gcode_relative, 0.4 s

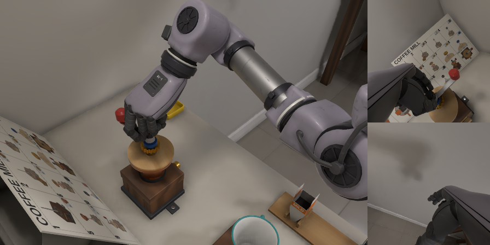R 487 -386 1170, 0 0 -100, 100 0 0, 96, tips 15 -12 123, 26 105 124, 5 106 125, -16 106 122, -40 102 103. L 352 427 972, 1 -1 -100, 6 -100 1, 22, tips 15 -28 125, 22 -65 126, 5 -66 126, -11 -40 66, -27 -38 59. Base. Camera -80 621 1455, 60 -38 -70, -52 -85 2

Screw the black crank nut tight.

T2 G91 G1 X-0.3 Y0.3 Z-0.7 A0.2 B-0.1 C8.0 S4.5
T2 M100 (thumb) 1.1 -9.8 -2.7
T2 M100 (index) 0.4 4.0 -1.0
T2 M100 (middle) 0.0 4.7 -1.7
T2 M100 (ring) 0.0 0.4 -1.9
